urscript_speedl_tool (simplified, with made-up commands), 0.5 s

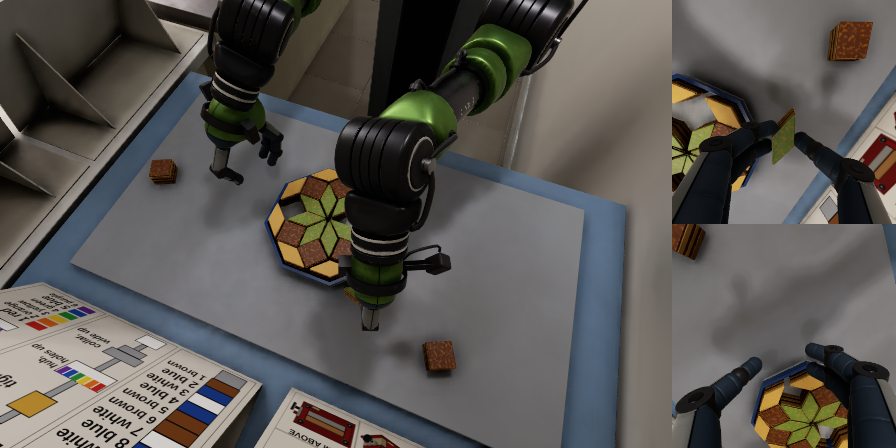R -143 500 357, 1 100 0, 71 -1 70, 47, tips 0 -33 145, 12 31 146, -12 31 147. L 44 495 132, 0 100 -1, -3 -1 -100, 19, tips 0 19 146, 12 -16 146, -12 -19 147. Base. Camera 587, 0 90 44, 100 0 0

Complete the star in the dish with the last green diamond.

right: speedl(in_tool([0.142, -0.120, -0.001, 0.00, 0.00, 0.70]), a=5)
right: rq_move(159)
right: set_thumb([0.000, 0.000, 0.000])
right: set_index([0.000, 0.000, 0.000])
right: set_middle([0.000, 0.000, 0.000])
left: speedl(in_tool([-0.016, -0.212, 0.007, 0.00, 0.01, -0.52]), a=5)
left: rq_move(246)
left: set_thumb([0.000, 0.000, 0.000])
left: set_index([0.000, 0.000, 0.000])
left: set_middle([0.000, 0.000, 0.000])
set_base([0.000, 0.000, 0.000])
